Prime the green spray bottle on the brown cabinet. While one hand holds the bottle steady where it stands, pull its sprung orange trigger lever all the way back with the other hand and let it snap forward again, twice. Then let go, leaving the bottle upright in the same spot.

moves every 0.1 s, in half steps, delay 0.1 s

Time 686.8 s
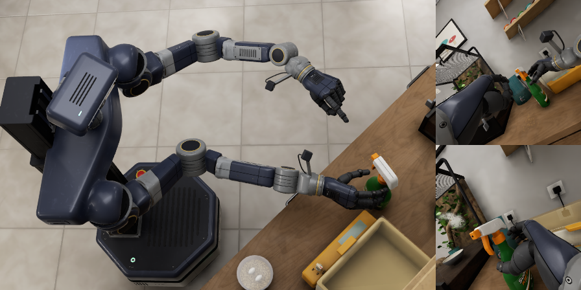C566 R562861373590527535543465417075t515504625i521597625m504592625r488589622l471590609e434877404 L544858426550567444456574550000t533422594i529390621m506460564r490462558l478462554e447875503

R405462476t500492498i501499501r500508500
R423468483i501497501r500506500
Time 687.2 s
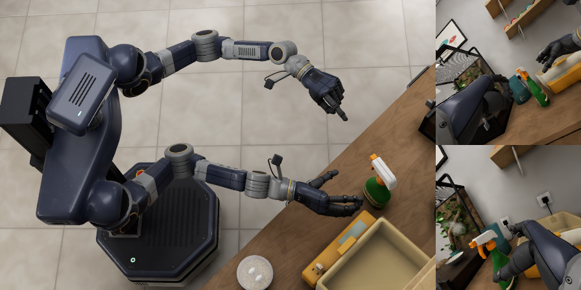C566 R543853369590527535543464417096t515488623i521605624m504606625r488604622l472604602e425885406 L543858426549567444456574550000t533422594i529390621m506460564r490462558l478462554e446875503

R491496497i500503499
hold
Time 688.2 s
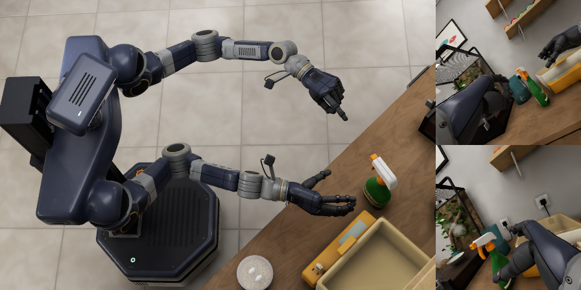C566 R540852368590527535543465417096t515488623i521604625m504606625r488607622l472603603e423886407 L543858426550567444456574550000t533422594i529390621m506460564r490462558l478462554e446875503

hold
hold
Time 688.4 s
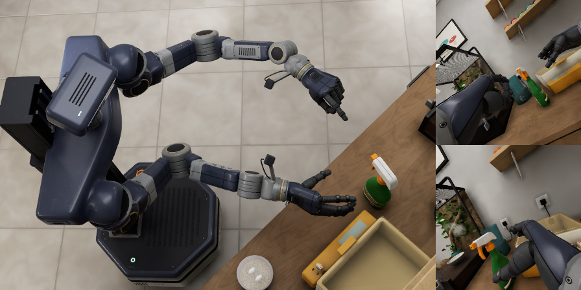C566 R540852368590527535543465417096t515488623i521604625m504606625r488607622l472603603e423886407 L543858426549567444456574550000t533422594i529390621m506460564r490462558l478462554e446875503

hold
hold
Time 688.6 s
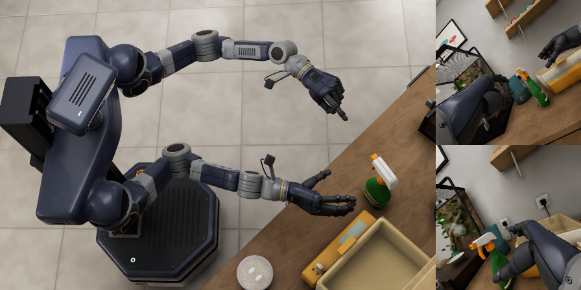C566 R540852368590527535543465417096t515488623i521604625m504606625r488607622l472603603e423886407 L543858426549567444456574550000t533422594i529390621m506460564r490462558l478462554e446875503

hold
hold
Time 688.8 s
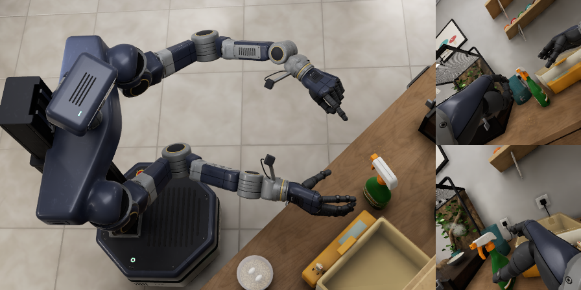C566 R540852368590527535543465417096t515488623i521604625m504606625r488607622l472603603e423886407 L543858426549567444456574550000t533422594i529390621m506460564r490462558l478462554e446875503

hold
hold
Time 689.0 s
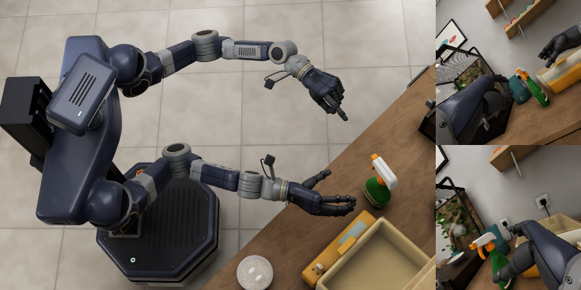C566 R540852368590527535543465417096t515488623i521604625m504606625r488607622l472603603e423886407 L543858426549567444456574550000t533422594i529390621m506460564r490462558l478462554e446875503

done
